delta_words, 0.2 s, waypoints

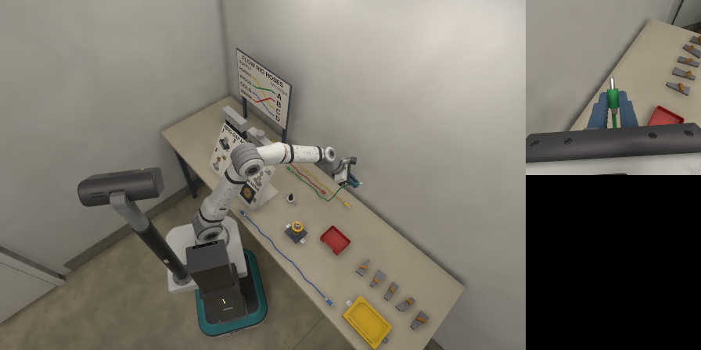R 426 1044 688, 72 67 -18, -24 -2 -97, 14. Base. Camera 2195, 1 82 57, 100 -1 0

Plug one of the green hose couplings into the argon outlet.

R left 25 up 52 away 31 ccw 6 tipright 4 close 14 B500500500
